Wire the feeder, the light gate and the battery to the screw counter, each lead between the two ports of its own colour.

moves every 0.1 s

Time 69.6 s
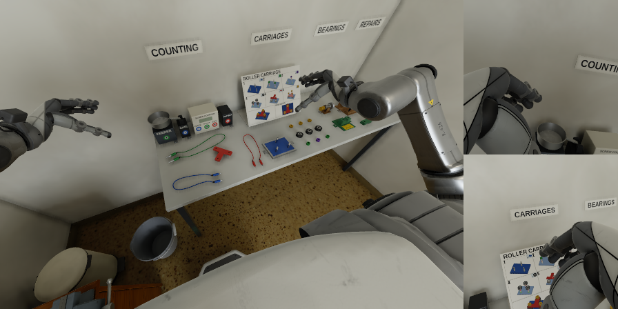C551 R560573378441567545531467589104t509490633i525612635m507613635r489613631e637595283 L401574343550563560560524424104t509510633i525388635m507387635r489387631e358596228

R500499499 L500499499
B501500506
B504500520
B508499539
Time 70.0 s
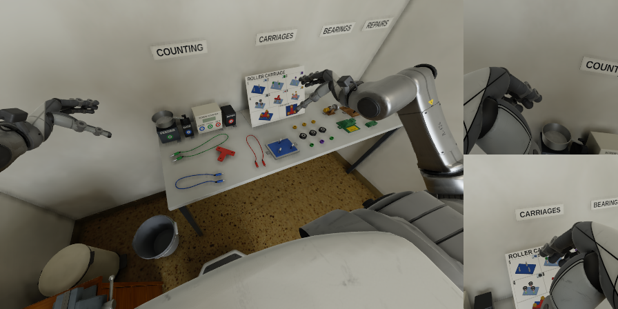C551 R559573378441567545531467589104t509490633i525612635m507613635r489613631e637595282 L401574344550563560560524424104t509510633i525388635m507387635r489387631e357596230

B512499553
B513499560
B513500558
B511500550
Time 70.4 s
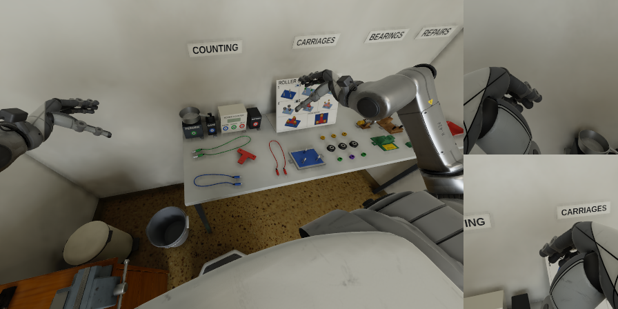C551 R560573378441568544530468590104t509490633i525612635m507613635r489613631e638595280 L401574343550563559560524424104t509510633i525388635m507387635r489387631e358596229

B507500534
hold
R502499497
hold
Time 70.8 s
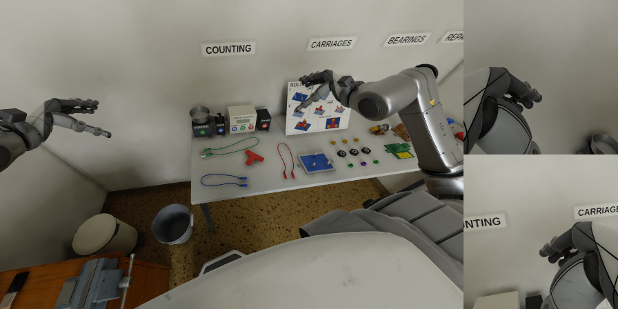C551 R560573377441568545531468590104t509490633i525612635m507613635r489613631e637595283 L401574343550563560560524424104t509510633i525388635m507387635r489387631e358596228

hold
hold
hold
hold
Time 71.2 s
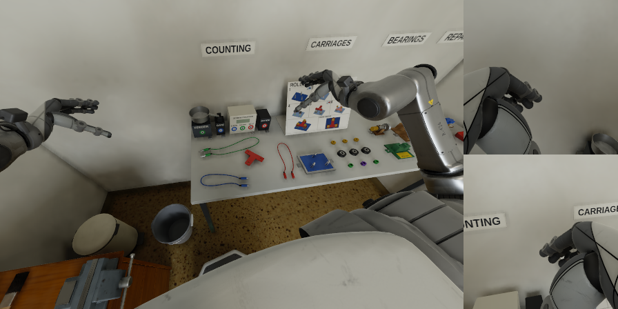C551 R560573378441567545531468590104t509490633i525612635m507613635r489613631e637595283 L401574343550563559560524424104t509510633i525388635m507387635r489387631e358596228

hold
hold
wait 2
Ri499500500m500498500
Ri497500500m499479498r499489501
